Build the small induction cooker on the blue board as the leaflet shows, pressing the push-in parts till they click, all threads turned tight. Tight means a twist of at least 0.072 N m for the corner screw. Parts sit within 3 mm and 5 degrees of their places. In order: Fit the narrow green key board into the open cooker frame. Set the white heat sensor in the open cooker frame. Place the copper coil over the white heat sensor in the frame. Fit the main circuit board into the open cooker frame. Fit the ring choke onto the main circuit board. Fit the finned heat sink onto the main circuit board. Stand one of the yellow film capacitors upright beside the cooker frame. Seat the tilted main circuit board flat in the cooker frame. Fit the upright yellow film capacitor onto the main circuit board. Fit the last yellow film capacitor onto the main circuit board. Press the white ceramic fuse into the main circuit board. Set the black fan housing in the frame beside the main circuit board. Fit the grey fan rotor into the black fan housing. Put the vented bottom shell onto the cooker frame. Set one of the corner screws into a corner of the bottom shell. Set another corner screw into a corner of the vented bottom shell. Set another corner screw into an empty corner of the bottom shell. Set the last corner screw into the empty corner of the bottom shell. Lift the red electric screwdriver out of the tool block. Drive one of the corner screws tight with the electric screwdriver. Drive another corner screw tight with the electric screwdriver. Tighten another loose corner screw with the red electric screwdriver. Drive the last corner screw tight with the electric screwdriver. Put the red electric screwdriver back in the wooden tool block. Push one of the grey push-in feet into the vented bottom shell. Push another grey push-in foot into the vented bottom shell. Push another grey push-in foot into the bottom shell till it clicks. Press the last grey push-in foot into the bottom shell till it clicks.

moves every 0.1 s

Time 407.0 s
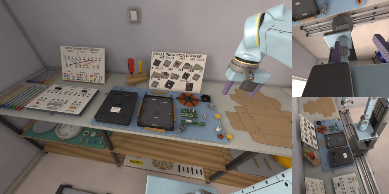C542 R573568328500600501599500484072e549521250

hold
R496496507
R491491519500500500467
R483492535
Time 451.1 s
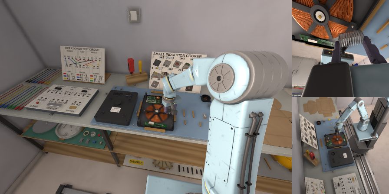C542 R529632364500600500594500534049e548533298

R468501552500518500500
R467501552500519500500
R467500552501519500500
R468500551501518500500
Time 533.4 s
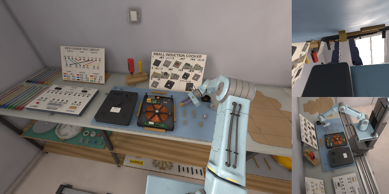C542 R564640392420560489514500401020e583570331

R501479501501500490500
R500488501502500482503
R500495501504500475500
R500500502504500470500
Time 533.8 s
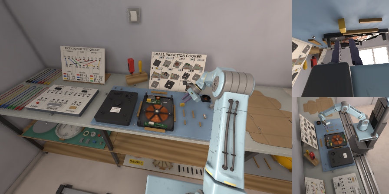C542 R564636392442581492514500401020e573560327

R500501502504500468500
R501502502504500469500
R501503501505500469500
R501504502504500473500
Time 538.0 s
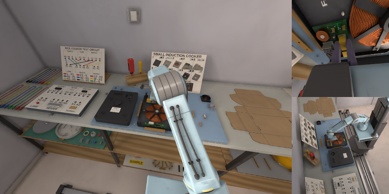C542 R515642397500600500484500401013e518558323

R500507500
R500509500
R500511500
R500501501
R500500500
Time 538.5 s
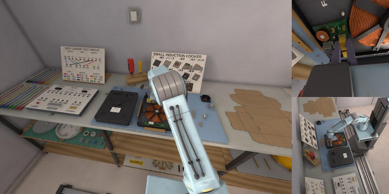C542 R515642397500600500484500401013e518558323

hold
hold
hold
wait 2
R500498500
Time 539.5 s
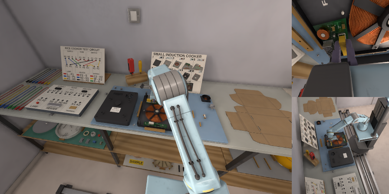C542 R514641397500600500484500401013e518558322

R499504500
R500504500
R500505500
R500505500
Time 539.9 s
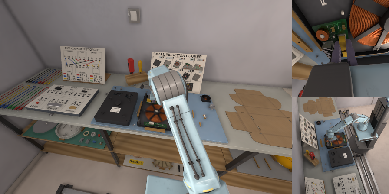C542 R514643397500600500484500401013e518558323

R500505500
R500507500
R500508500
R500510500
R500501501
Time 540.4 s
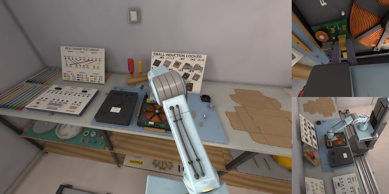C542 R514643397499600501484500401013e518559323

R500500500
hold
hold
hold
hold
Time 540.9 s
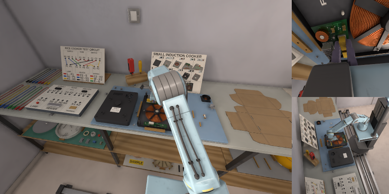C542 R514643397499600500484500401013e518558323

R500501500500500500510
R500501500500500500507
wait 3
R500500500
R500500501
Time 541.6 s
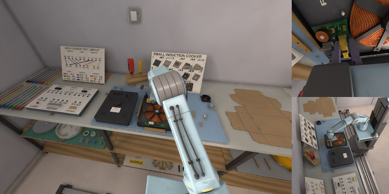C542 R514643397499600500484500401020e518558323

R500493502
R501484501
R510480497501495501500
R523483491500487503495
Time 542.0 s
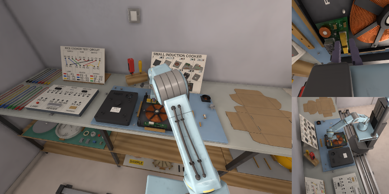C542 R516638397499600501487501401020e520556321

R539489486500478506500
R551495482499471509500
R558498480498467509500
R558500480497466509500
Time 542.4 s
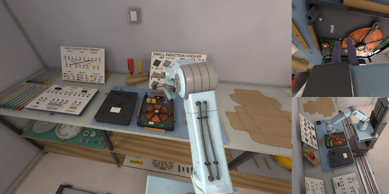C542 R536635390488599497527501404015e538548318

R558500479496466509500
R559499479495466508500
R558499479493466507500
R559500479492466506500
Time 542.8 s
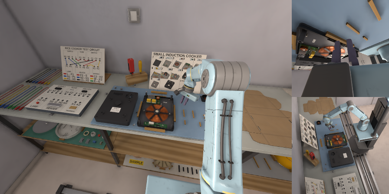C542 R562634381482597482571500430015e558547319

R558500480492466506500
R557499480492466505500
R551500482493470503500
R540500486494476502500
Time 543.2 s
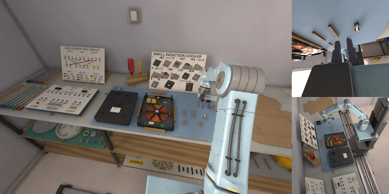C542 R587634372489592463596501472015e571551320

R524500491496485501500
R510500497498494500500
hold
hold
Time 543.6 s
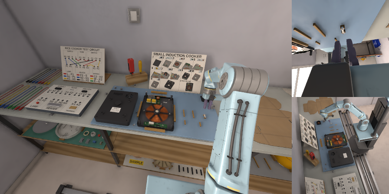C542 R594634369493591459599501485015e574553321

hold
hold
R500503490
R500507482
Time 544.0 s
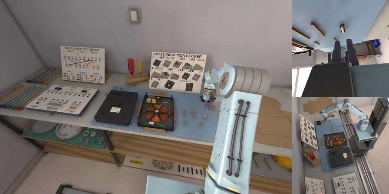C542 R593635367493591459599501485015e573552320

R500516484
R499524492
R500523496
R500517499500500499485
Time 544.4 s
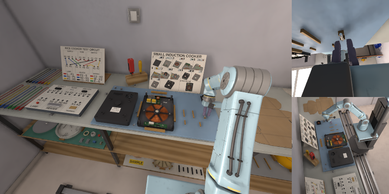C542 R593644363493591459599501485015e574552320

R501510500
R502502500500500500500
hold
R500500500
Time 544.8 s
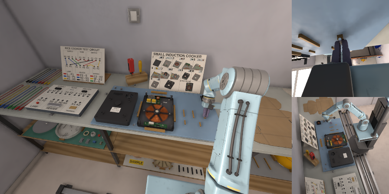C542 R594646363494591459599500485005e575553321

hold
hold
R500495500
R498489500
R490482504
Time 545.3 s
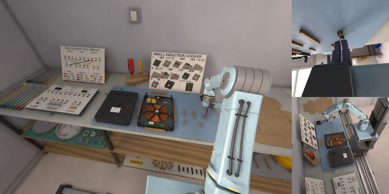C542 R593642363494591459599500485005e574552320

R479480509
R462487516
R450496521
R444500523
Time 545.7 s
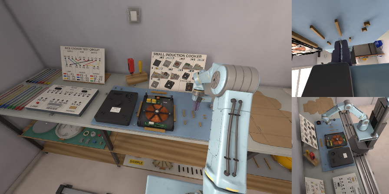C542 R575637371494591458599500485005e567551321

R444500523
R444500524500501500500
R444500524
R444500523
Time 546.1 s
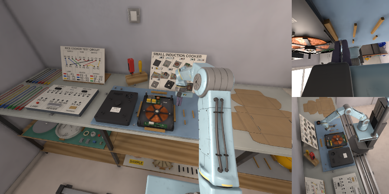C542 R550637381494591458599500484005e555556328

R443500524
R444500524
R448501522
R458506517
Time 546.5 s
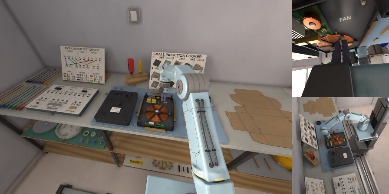C542 R527637391493591458599500484005e543566335

R472510511
R487507506
R496502502501501500500
R500500500
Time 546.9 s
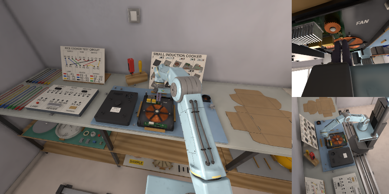C542 R521640393493591459599500483005e539571338

hold
hold
R501502500
R501504501
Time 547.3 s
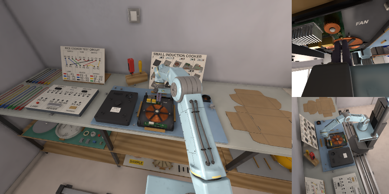C542 R522641393493591459599500483005e539571337

R501506501
R501505501
R500505500
R500505500
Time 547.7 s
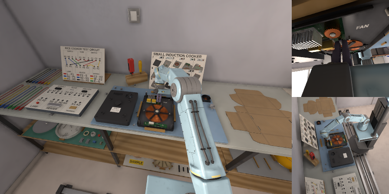C542 R522642394493591459599500483005e539572338

R500506500
R500508500
R500509500
R500500500
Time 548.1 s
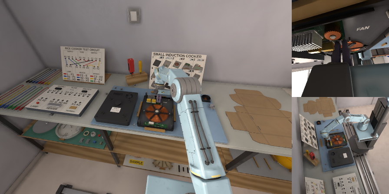C542 R522643394493591459599500483005e539572339

hold
hold
hold
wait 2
R500500500500500500510
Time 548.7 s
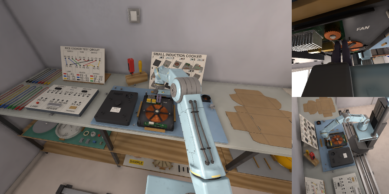C542 R522643394493591459599500483005e539572338

R500500500500500500508
hold
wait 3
R499500500
R499495500
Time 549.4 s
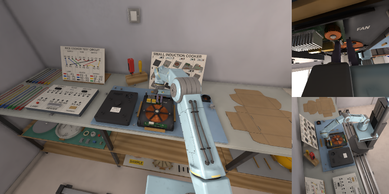C542 R522643394493591459599500483014e539572338

R499486500
R504477501
R510472502501500500540
R526477505504500500540
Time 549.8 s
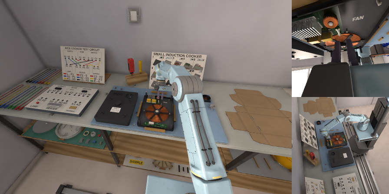C542 R524634394493591460599500483015e540569337

R545489508507500499540
R557497510508500499540
R557500510508499499537
R558501511509500498500
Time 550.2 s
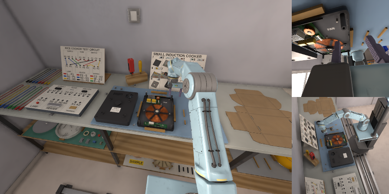C542 R546631398494595470599501484064e551564334

R559501511509500498500
R559501511509500499500
R558501511509500499500
R558501511509500498500
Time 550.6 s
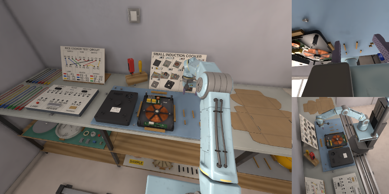C542 R572632403496599483599501484072e563564333

R558501510509500498500
R558503510509500499500
R556505510509500499500
R544512508507500499500
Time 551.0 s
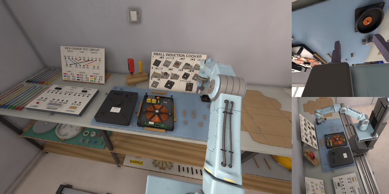C542 R597633407498600497599501484072e576567332

R525521505
R508519503
R502509501501500499500
hold
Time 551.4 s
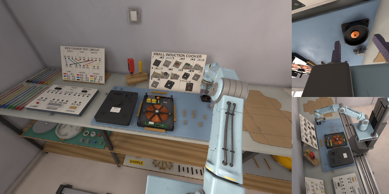C542 R604640409499600500599501484072e580571333

hold
R500501500
R502507498
R503514497
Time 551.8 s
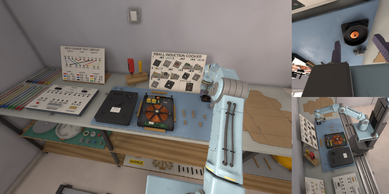C542 R604641409500600500599500484072e580571333

R502515498
R501512500500500500482
R502507500
R504503499
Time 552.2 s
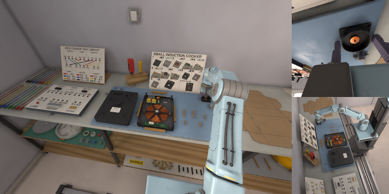C542 R605646408499600500599501484066e581572334

hold
hold
hold
R500483500
